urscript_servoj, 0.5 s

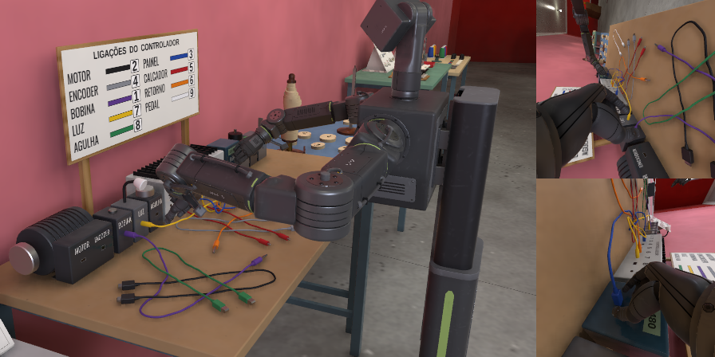R joints 73 57 -87 63 140 -44 -128, 645 -346 57, 66 3 -75, -1 100 2, 18, tips 12 18 105, 13 60 105, 6 37 62, -9 34 55, -18 33 48. L joints 121 94 -119 108 126 -58 -103, 452 368 171, 57 -5 -82, 9 100 0, 18, tips 13 -18 105, 13 -60 105, 5 -37 62, -8 -34 55, -18 -32 50. Torso joints 708. Base. Camera -156 1332 652, 36 -87 -33, -92 -39 2
servoj([1.2680, 0.9912, -1.5191, 1.1005, 2.4480, -0.7721, -2.2311]) # right
rq_move(200) # right
set_thumb([0.012, 0.018, 0.105]) # right
set_index([0.013, 0.060, 0.105]) # right
set_middle([0.006, 0.037, 0.062]) # right
set_ring([-0.009, 0.034, 0.055]) # right
set_little([-0.018, 0.033, 0.048]) # right
servoj([2.1040, 1.6451, -2.0829, 1.8929, 2.1958, -1.0117, -1.7982]) # left
rq_move(199) # left
set_thumb([0.013, -0.018, 0.105]) # left
set_index([0.013, -0.060, 0.105]) # left
set_middle([0.005, -0.037, 0.062]) # left
set_ring([-0.008, -0.034, 0.055]) # left
set_little([-0.018, -0.032, 0.050]) # left
set_torso([0.708])
set_base([0.000, 0.000, 0.0000])

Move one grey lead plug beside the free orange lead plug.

servoj([1.3926, 1.3164, -1.5451, 1.5889, 2.2762, -0.7346, -1.9418]) # right
set_thumb([0.013, 0.018, 0.105]) # right
set_little([-0.018, 0.033, 0.049]) # right
set_index([0.013, -0.060, 0.106]) # left
set_middle([0.005, -0.036, 0.063]) # left
set_little([-0.017, -0.033, 0.049]) # left
